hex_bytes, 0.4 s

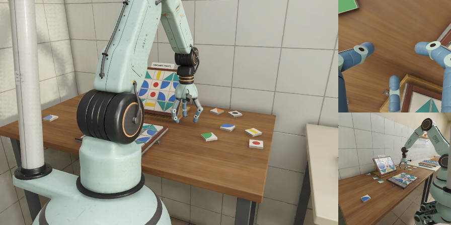R 63 417 989, -1 100 0, -89 0 46, 67, tips 0 -42 147, 36 21 147, -36 20 147. Base. Camera 471, 0 37 93, 100 1 0

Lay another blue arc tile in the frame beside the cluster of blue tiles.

53633981D7F27FBD63862800800800800800800800800800800800800
